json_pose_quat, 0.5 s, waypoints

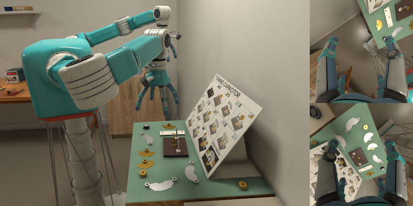R 317 -394 1099, -1 0 -100, 0 100 0, 126, tips 0 -73 123, 72 0 123, 0 72 123, -72 0 123. L 488 8 1182, -1 0 -100, 0 -100 0, 126, tips 0 73 123, 73 0 123, 0 -73 123, -73 0 123. Base. Camera 107 -1007 1376, 28 88 -39, 95 -32 -3
{"right": {"position": [0.317, -0.394, 1.099], "rotation": [0.003, 0.000, -1.000, 0.000], "gripper": 0.126, "thumb": [0.000, -0.073, 0.123], "index": [0.072, 0.000, 0.123], "middle": [0.000, 0.072, 0.123], "ring": [-0.072, 0.000, 0.123]}, "left": {"position": [0.488, 0.008, 1.182], "rotation": [0.000, 1.000, 0.001, -0.003], "gripper": 0.126, "thumb": [0.000, 0.073, 0.123], "index": [0.073, 0.000, 0.123], "middle": [0.000, -0.073, 0.123], "ring": [-0.073, 0.000, 0.123]}, "base": [0.000, 0.000, 0.000]}

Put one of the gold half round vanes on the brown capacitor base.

{"right": {"position": [0.311, -0.395, 1.100], "rotation": [0.000, 0.000, -1.000, 0.000]}, "left": {"position": [0.483, 0.006, 1.184], "rotation": [0.000, 1.000, 0.000, 0.000]}, "base": [0.008, 0.002, -0.023]}
